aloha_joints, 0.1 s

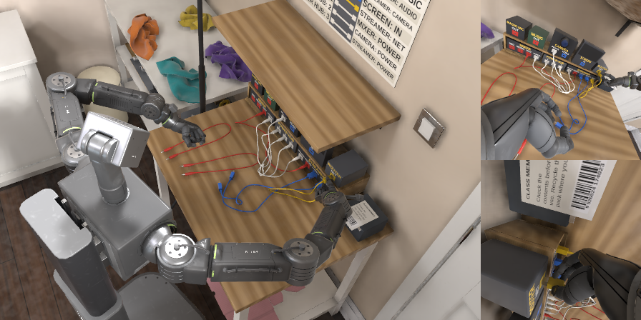R joints 87 48 -108 67 142 -33 122, 692 -245 117, 70 72 -5, -7 1 -100, 9, tips 11 29 104, 22 50 105, 5 52 105, -9 36 48, -19 35 43. L joints 94 74 -102 128 97 -32 79, 430 122 193, -22 -86 -47, -91 1 41, 10, tips 15 -23 91, 15 -55 91, 6 -37 63, -8 -34 55, -18 -33 50. Torso joints 662. Base. Camera -211 -659 1395, 46 42 -78, 71 -70 4
[1.635, 1.296, -1.773, 2.241, 1.688, -0.556, 1.386, 0.13, 0.015, -0.023, 0.091, 0.015, -0.055, 0.091, 0.006, -0.037, 0.063, -0.008, -0.034, 0.055, -0.018, -0.033, 0.050, 1.512, 0.840, -1.884, 1.168, 2.483, -0.568, 2.137, 0.11, 0.011, 0.029, 0.104, 0.022, 0.050, 0.105, 0.005, 0.052, 0.105, -0.009, 0.036, 0.048, -0.019, 0.035, 0.043, 0.662, 0.000, 0.000, 0.000]

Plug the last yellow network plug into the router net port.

[1.635, 1.296, -1.773, 2.240, 1.689, -0.556, 1.385, 0.13, 0.015, -0.022, 0.091, 0.014, -0.056, 0.091, 0.006, -0.037, 0.062, -0.008, -0.034, 0.055, -0.018, -0.033, 0.049, 1.510, 0.832, -1.881, 1.155, 2.486, -0.572, 2.134, 0.00, 0.020, 0.067, 0.080, 0.016, 0.030, 0.095, 0.004, 0.032, 0.094, -0.009, 0.036, 0.047, -0.018, 0.035, 0.044, 0.662, 0.000, 0.000, 0.000]
